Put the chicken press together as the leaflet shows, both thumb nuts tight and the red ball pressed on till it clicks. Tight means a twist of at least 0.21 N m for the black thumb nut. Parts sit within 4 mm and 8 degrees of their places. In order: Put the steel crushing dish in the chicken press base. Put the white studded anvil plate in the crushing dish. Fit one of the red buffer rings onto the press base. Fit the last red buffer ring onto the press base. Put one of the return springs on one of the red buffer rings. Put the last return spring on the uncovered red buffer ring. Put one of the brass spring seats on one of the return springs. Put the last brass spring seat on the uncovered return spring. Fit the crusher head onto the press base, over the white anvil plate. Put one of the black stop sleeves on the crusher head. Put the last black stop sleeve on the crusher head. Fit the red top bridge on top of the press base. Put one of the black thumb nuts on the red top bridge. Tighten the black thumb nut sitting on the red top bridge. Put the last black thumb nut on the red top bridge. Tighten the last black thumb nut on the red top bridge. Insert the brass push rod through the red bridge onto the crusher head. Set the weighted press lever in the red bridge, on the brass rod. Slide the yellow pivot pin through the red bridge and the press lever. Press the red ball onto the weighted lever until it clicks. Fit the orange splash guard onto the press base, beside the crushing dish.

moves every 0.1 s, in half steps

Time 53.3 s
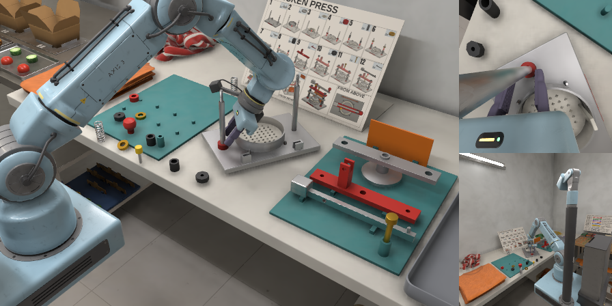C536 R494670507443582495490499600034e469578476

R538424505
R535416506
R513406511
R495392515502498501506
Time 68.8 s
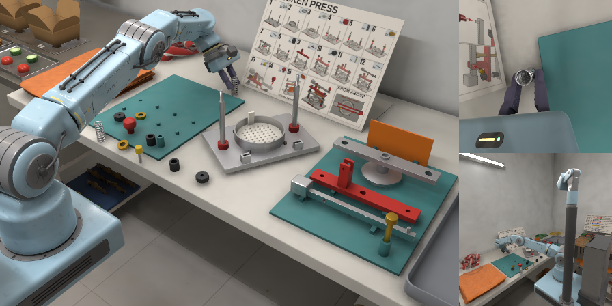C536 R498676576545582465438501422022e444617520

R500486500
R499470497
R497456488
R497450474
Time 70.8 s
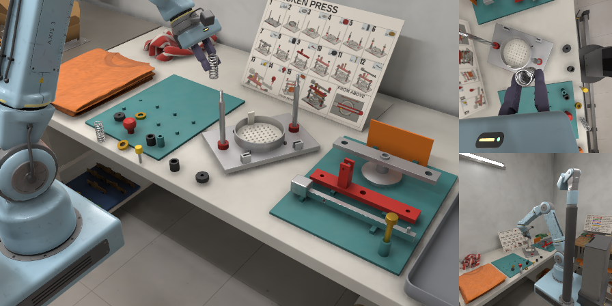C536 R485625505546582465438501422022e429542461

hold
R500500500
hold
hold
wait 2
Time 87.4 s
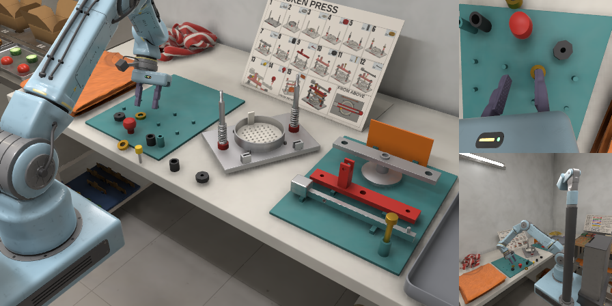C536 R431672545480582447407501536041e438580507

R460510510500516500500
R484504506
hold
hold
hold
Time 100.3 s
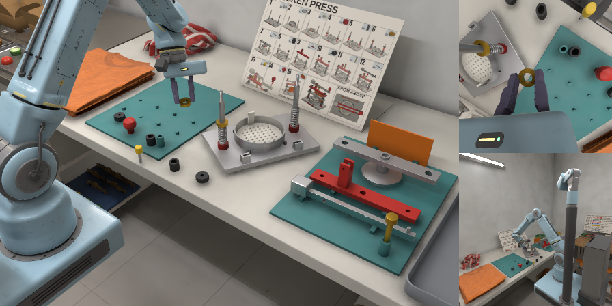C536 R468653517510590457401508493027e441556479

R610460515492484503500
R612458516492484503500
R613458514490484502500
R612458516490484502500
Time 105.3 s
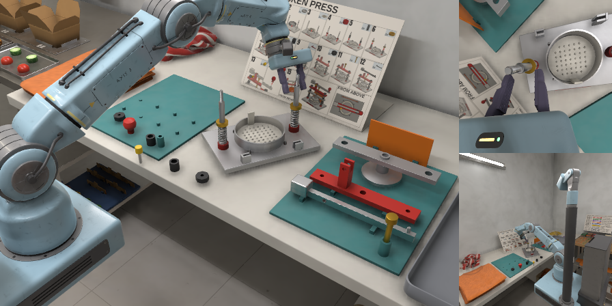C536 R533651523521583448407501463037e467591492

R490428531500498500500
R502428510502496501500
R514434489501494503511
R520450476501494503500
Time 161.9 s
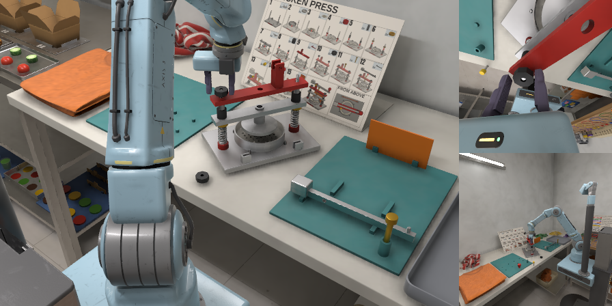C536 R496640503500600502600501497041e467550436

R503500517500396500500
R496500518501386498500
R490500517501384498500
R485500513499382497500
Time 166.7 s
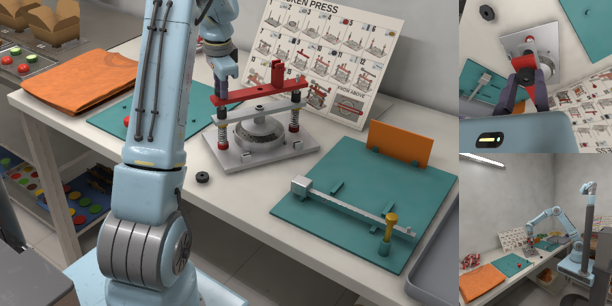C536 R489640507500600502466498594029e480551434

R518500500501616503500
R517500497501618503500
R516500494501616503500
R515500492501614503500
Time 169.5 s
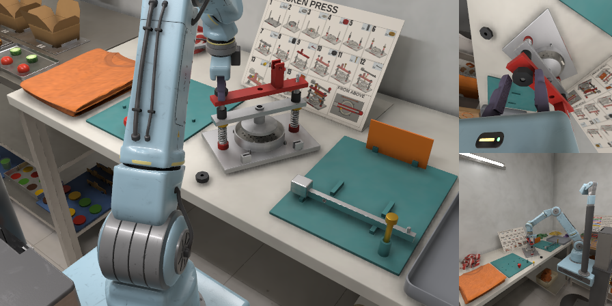C536 R491640508500600503493497600041e478552436

R481500498499382497500
R484500492500382500500
R486500487500384500500
R487500485501384498500e529496485
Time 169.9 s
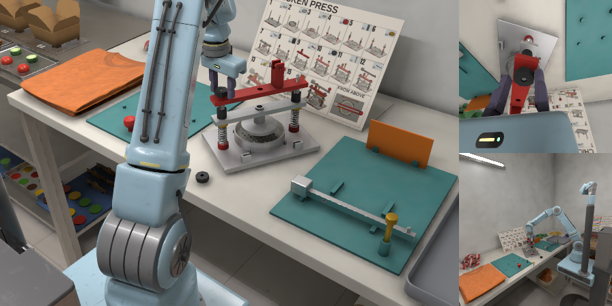C536 R487640506499600502418498557041e483551433

R490500484501386498500
R495500482501390498500
R498500481501390498500
R502500481501390498500
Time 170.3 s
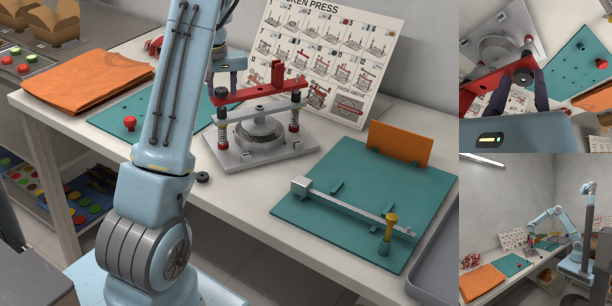C536 R486640502499600502403500476041e489550430

R508500484501390498500
R509500485499392497500
R512502488499396497500
R513502491500396500500
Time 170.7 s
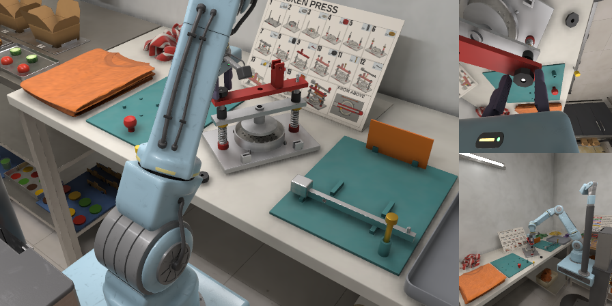C536 R489640499500600502452502412041e495551427

R516500494500396500500
R517500497501396498500e542514491
R516500499501400498500
R517500501500410500500
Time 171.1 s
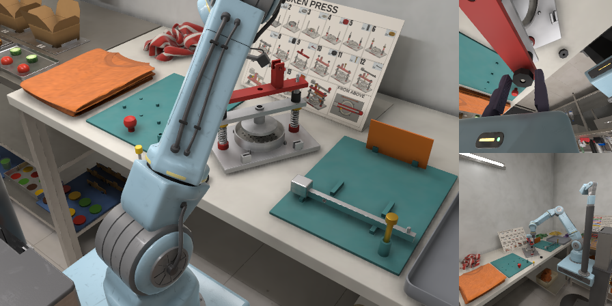C536 R492640499500600502526502403041e503553425

R511500505500432500500
R502502510500466500500
R496500509500492500460
R496500505500500500500
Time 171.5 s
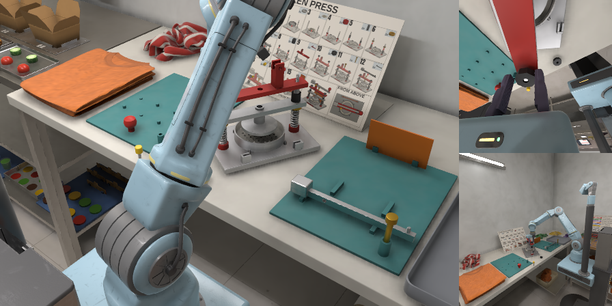C536 R493640500499600502548502412037e507555426

hold
R500500500
hold
hold
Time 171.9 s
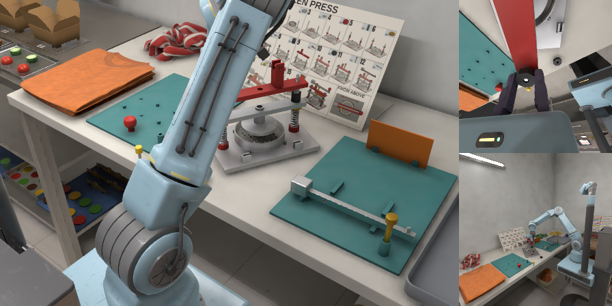C536 R493640500499600502548502412029e506555426

R498500499500516500500
R495500497500548500500
R490500498500578500500
R489500499499594502500
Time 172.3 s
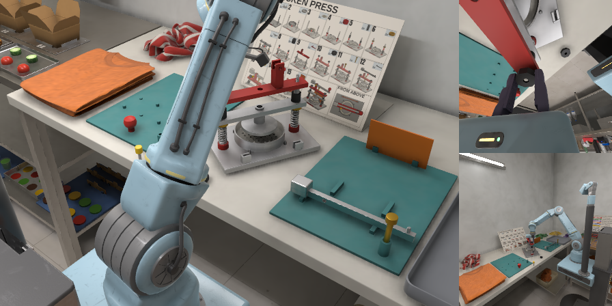C536 R491640500500600502507502400029e503554426

R488500501501600503500
R488500503501604503500
R489500506501606503500
R491500509499606502500
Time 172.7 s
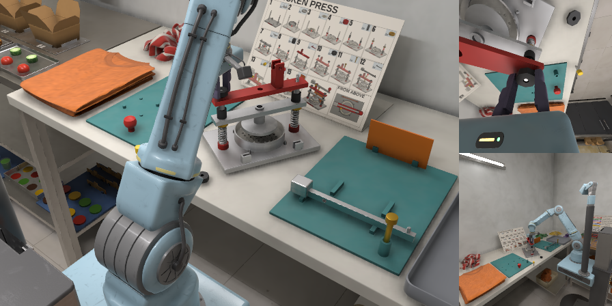C536 R489640500500600502441502419029e495551427

R492500512499606502500
R496500514501606503500
R498500514501608503500
R502500514499608502500
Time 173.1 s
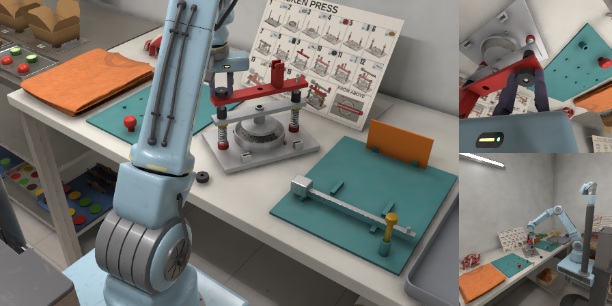C536 R487640503500600502400500499029e488550430

R504500515499610502500e482502514
R507500514501610503500
R510500511501610503500
R513500510501610503500
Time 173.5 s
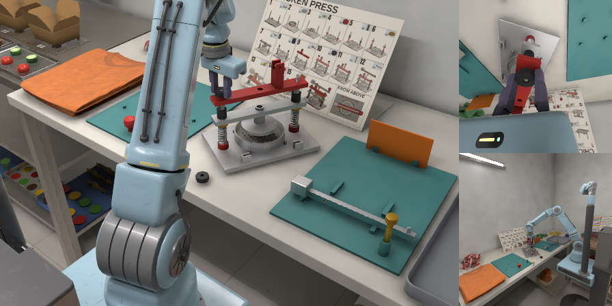C536 R488640506500600502432499573029e483551433

R515500509501614503500
R517500506501618503500
R519500502501618503500
R519500498501616503500
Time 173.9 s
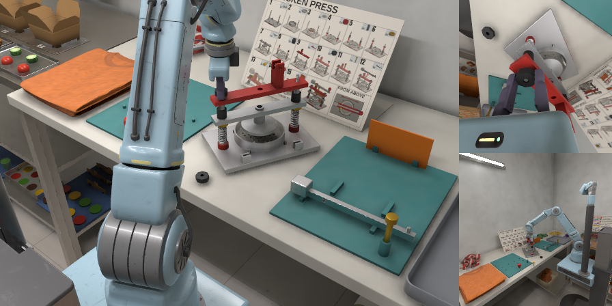C536 R491640507500600502515498599029e478551435

R518500495501616503500
R515500492501614503500
R514500489502614501500
R511500485500616500500
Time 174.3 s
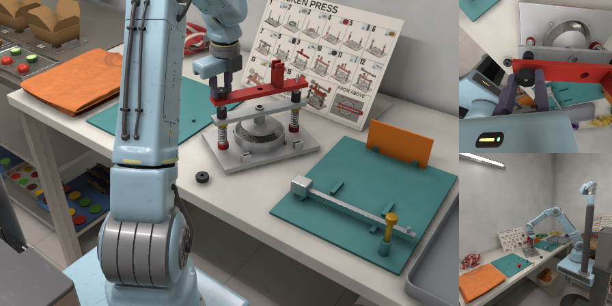C536 R494641505500600502585499552029e472551436

R509500485499614502500e479498497
R505500485501606503500
R502500486501592503500
R501500489499570502500
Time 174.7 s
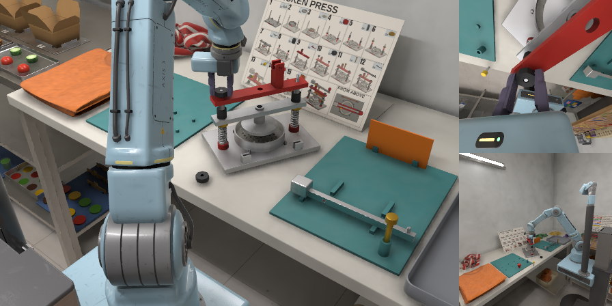C536 R494641503500600503598501480029e467550436

R501500494499534502500
hold
hold
R503500499499500502515
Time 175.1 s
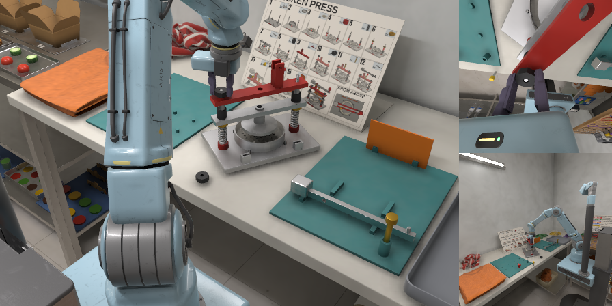C536 R494641502500600503596501471029e465550436

R503500499499500502512
R501500498
hold
R500500500500494500500
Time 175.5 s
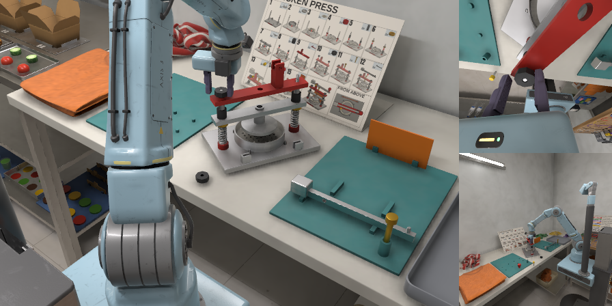C536 R494641502499600502596501472041e466551436

R505500504500468500500
R509502509500436500500
R507502512501410498500
R499500517501392498500
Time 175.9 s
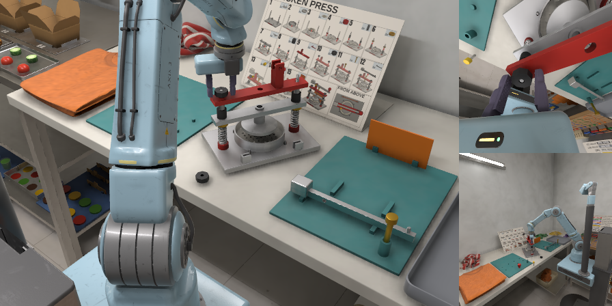C536 R496641504500600503597500526041e470551436

R492500518499384497500
R491500515499386497500
R487500514501384498500
R484500510500384500500
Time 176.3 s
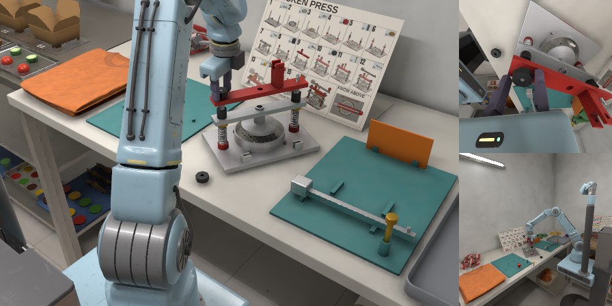C536 R493641508500600503542498591041e475552436

R481500507500384500500
R481500502501384498500
R482500496501386498500
R481500493499386497500
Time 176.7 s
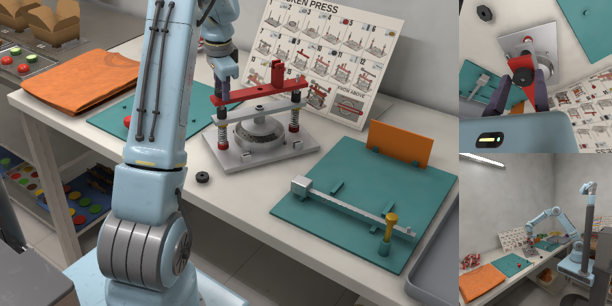C536 R489641508499600502466497594041e480552435

R483500490501384498500e528496487
R486500487501384498500
R492500483501388498500
R493502481499388497500
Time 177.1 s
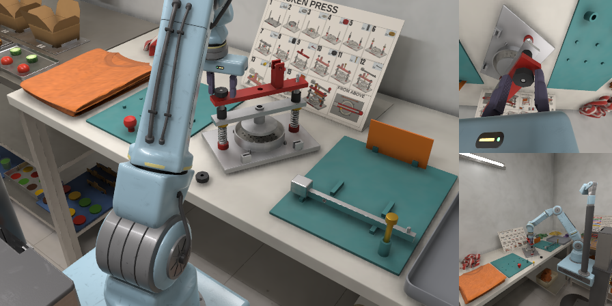C536 R486641504500600502403499523041e486551432

R498500481501392498500
R501500483500392500500
R506500483501390498500
R508502484501394498500
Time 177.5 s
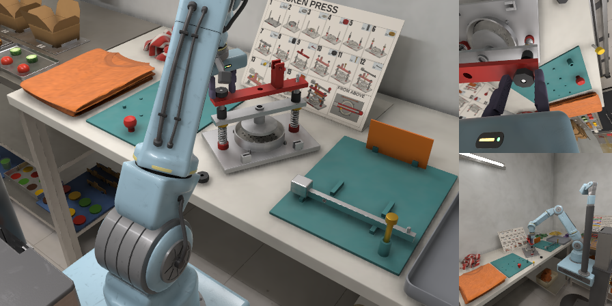C536 R487641501500600503412501452041e492550429

R510500487501396498500
R514500489499394497500
R515500492499396497500
R517500497500396500500e544514492
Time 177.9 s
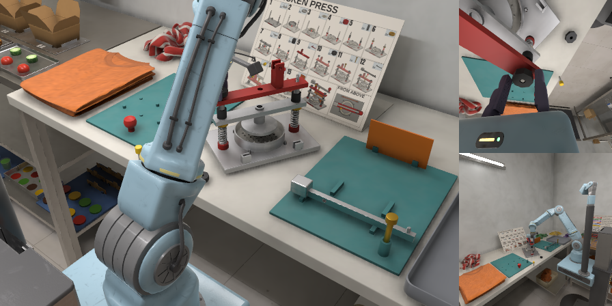C536 R490641499500600502484502401041e498551426

R518500500500398500500e545518494
R517502501501408498500
R511500505501424498500
R503500508500458500500
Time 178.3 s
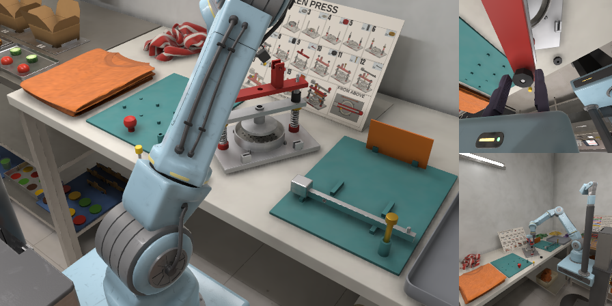C536 R493641499500600502546502411041e506555425

R498500508500486500460
hold
R499500502
hold
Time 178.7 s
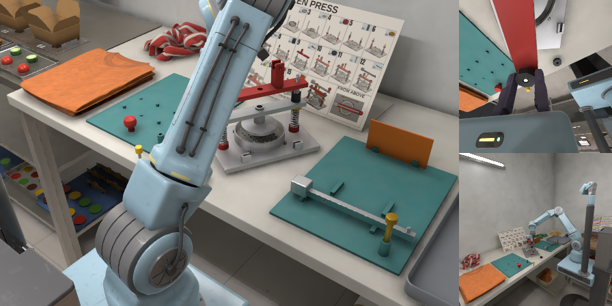C536 R493641500500600502548502412029e507555426

hold
hold
R500500500500510500500
R496500498499540502500
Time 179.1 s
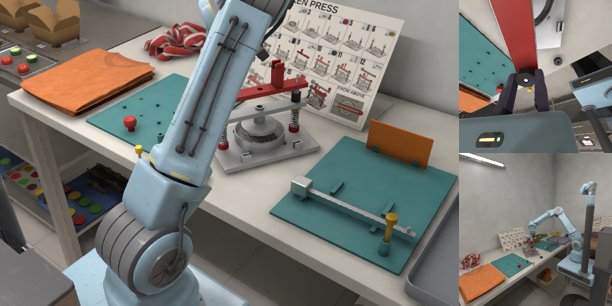C536 R492641500500600502542502409029e506555426

R492500498499570502500
R489500499501590503500
R488500501501600503500
R489500504501604503500
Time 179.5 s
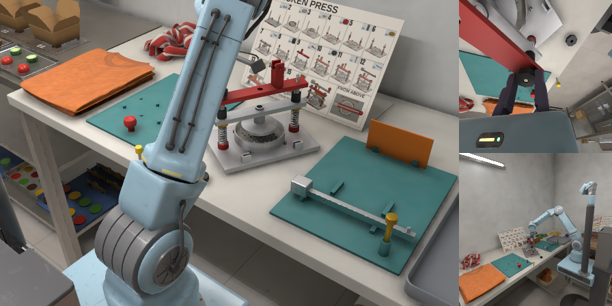C536 R490641500500600502473502404029e500553427

R490500507499604502500
R491500509499604502500
R493500510499606502500
R494500513499608502500
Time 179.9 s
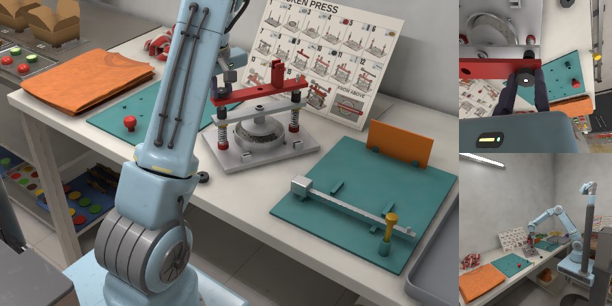C536 R488641502500600502412501452029e492551429

R498500514499608502500
R500500513499610502500e481502513
R504500515501612503500
R507500514501610503500
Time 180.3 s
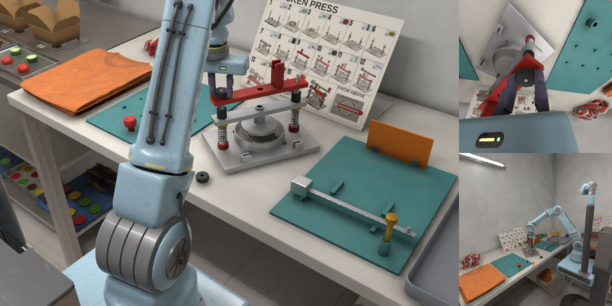C536 R487641504500600502406499534029e487551431

R509500513501610503500
R513500510500612504500
R514500509500612504500
R515500505501614503500
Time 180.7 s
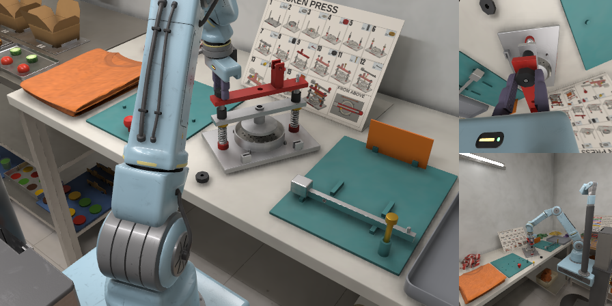C536 R489641506500600502454498589029e481551434

R516500503501616503500
R518500500501614503500
R517500497501616503500
R516500494501614503500
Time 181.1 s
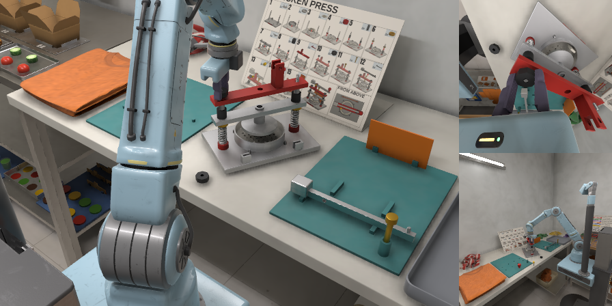C536 R492641506500600502550498587029e476551436

R513500491499616502500
R512500488499616502500
R509500486499612502500e481496498
R507500486499608502500
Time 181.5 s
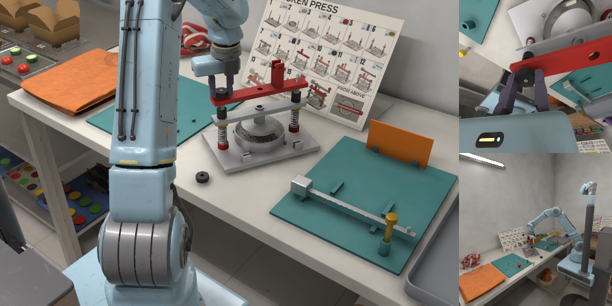C536 R494641504500600502598500518029e470551436

R503500488499596502500
R502500490499580502500
R503500495501544503500
hold
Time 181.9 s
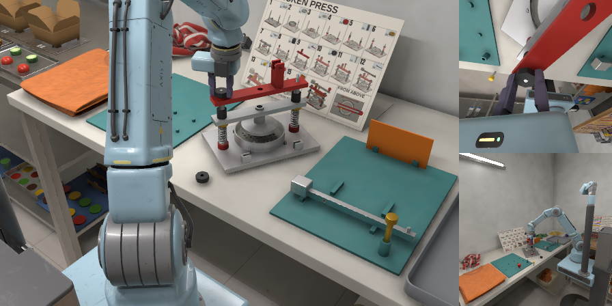C536 R494641502500600502596501471029e466551436

hold
R503500499500500500515
R503500499500500500512
hold
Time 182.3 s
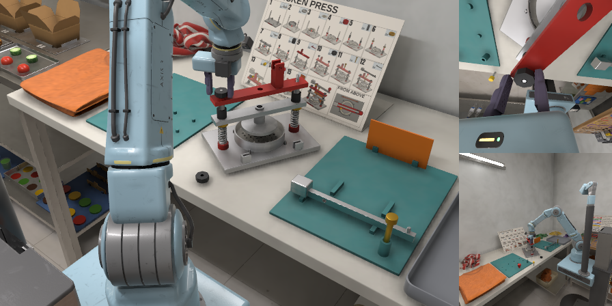C536 R495641502500600502596501471040e466550436

hold
R500500500500492500500
R506500505500464500500
R509502509500432500500
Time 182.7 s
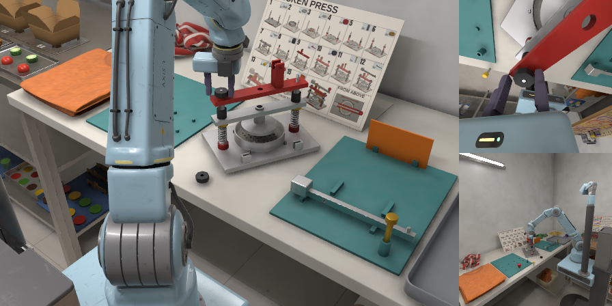C536 R495641503500600502599501490041e467551436

R505502513500408500500
R499500517501396498500
R494500517501392498500
R491500515499392497500
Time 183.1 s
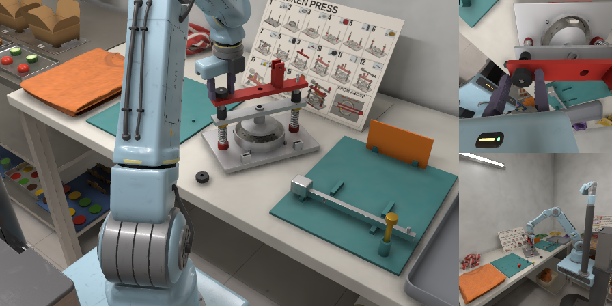C536 R495641506500600503578499563041e473551436

R487500514499390497500
R484500510500390500500
R482500505500390500500
R481500502501390498500
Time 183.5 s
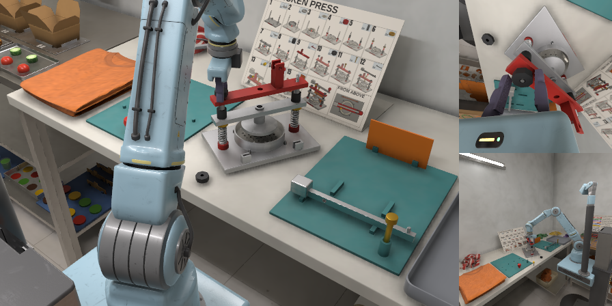C536 R491641508499600502506498600041e478552436

R480500500501390498500
R485500495501390498500
R486500491501392498500
R485500489499390497500
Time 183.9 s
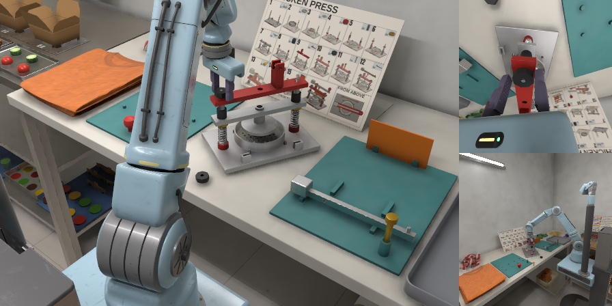C536 R488641507499600503437497578041e482551434

R487500485499390497500e528498487
R492500483501392498500
R498500481501392498500
R497500483501394498500
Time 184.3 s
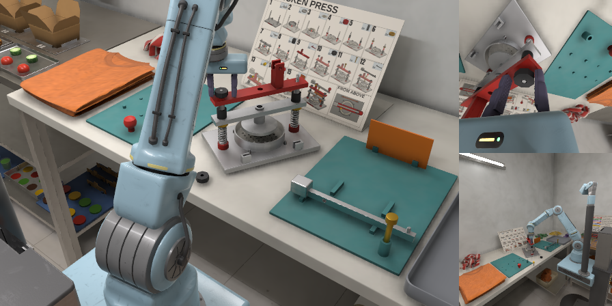C536 R486641503500600502400500495041e488551431

R500502485500406500500
R505500489500426500500
R506500496500460500500
R508500502500488500460
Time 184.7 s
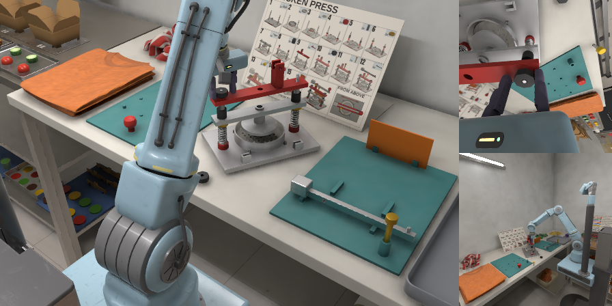C536 R487641501499600502412500452041e492551429

hold
hold
hold
hold
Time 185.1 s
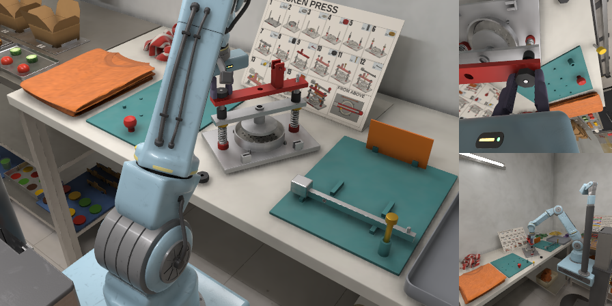C536 R488641501499600502412500452029e493551429

hold
R501500503500508500500
R500500504500538500500
R500500509500568500500
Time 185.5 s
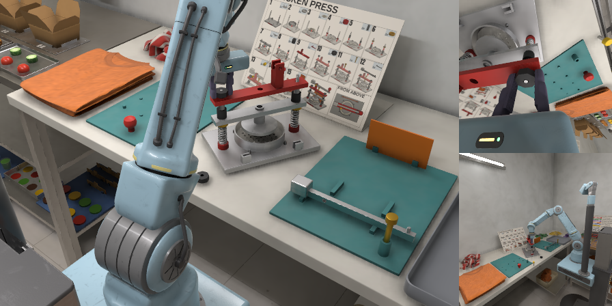C536 R487641502499600502405500470029e492551429

R501500512500592500500
R502500514499606502500
R507500514499612502500
R509500513499616502500
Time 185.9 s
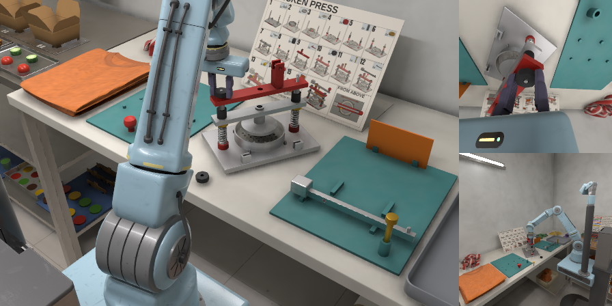C536 R488641505500600502411499546029e486551432

R512500512501614503500
R513500510501616503500
R516500508501614503500
R518500504501616503500e486502507
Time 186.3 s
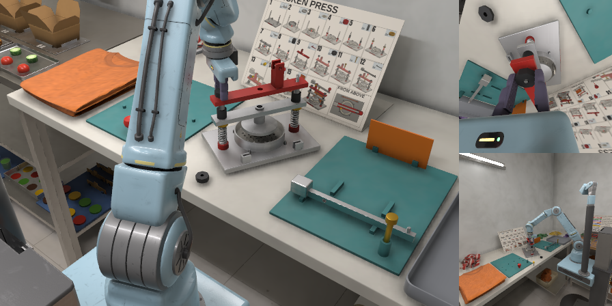C536 R490641507500600502479498598029e480551435

R517500501501616503500
R517500497501614503500
R516500494501616503500
R515500492501614503500
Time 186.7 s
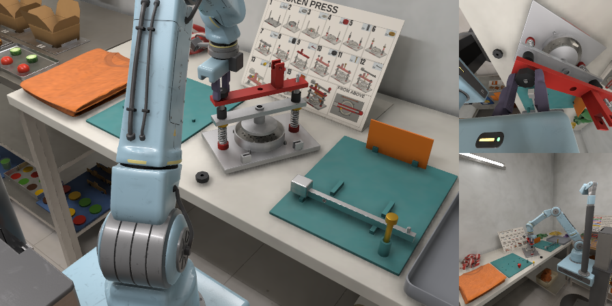C536 R493641506499600502561499579029e476551436

R513500491502598501500
R509500491500584500500
R508500493500568500500
R505500494500554500500
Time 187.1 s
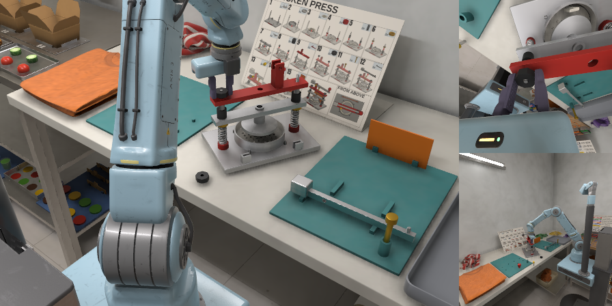C536 R494641505500600502594499533029e471551436

R505500494499554502500
R504500491501560503500
R503500493502558501500
R503500493500548500500
